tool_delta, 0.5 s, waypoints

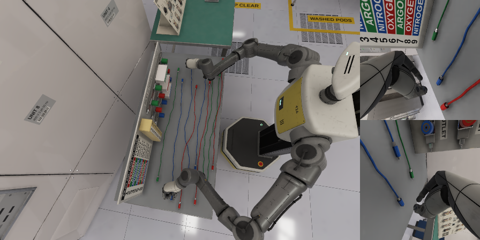R 15 1058 803, 5 70 71, -100 0 7, 0, tips 17 39 133, 18 61 133, 7 47 80, -11 44 70. L -133 1056 -147, -6 70 -72, 100 -1 -8, 8, tips 16 -33 134, 17 -68 135, 7 -47 80, -11 -44 71. Base. Camera 1877, -7 95 31, 100 7 0

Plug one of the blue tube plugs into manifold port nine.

R515500515499487500511t499493502i499508502m500500501r500500501 L516500515501487500502t500501500i500498500m500500500r500501500 B500500500
